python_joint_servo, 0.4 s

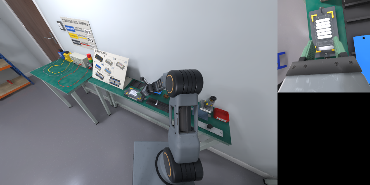R joints -5 34 108 79 39 56, 561 157 73, 33 65 -68, 89 -46 0, 54. Torso joints 441. Base. Camera 19 167 667, 67 1 -74, 1 -100 0
arm.servo_j([-0.080, 0.589, 1.889, 1.381, 0.683, 0.979])
arm.gripper.move(0.054)
torso.move(0.441)
base.move(0.000, 0.000, 0.000)

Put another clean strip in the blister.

arm.servo_j([-0.134, 0.684, 1.815, 1.444, 0.647, 0.953])
arm.gripper.move(0.052)
